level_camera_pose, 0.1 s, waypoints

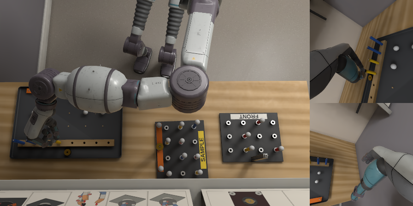R -647 838 317, 0 100 0, -47 0 -88, 119, tips 21 -14 152, 30 130 154, 6 130 155. L -373 1048 150, 26 90 -35, 67 9 73, 2, tips 21 -43 152, 24 -75 155, 9 -56 79. Camera 1154, 0 96 27, 100 0 0
R338709329500600500453500412119t500500500i500500500m500500500 L407762288526590465567509573002t500500500i500500500m500500500

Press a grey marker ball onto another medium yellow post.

R339710330500600501453500412119 L407757288525590465567510573001t502482494i503519494m500501500
